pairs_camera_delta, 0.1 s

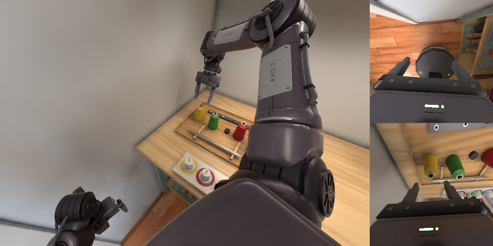R 90 -126 686, -22 87 44, 82 41 -40, 66. L -276 364 490, 0 71 71, 73 -48 48, 110. Base. Head -43 45. Camera 1376, 0 -70 -71

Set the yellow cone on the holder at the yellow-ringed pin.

R: position x=+0 y=+17 z=+18 | L: position x=+0 y=+0 z=+0 | head pan=+0.1 tilt=-0.1
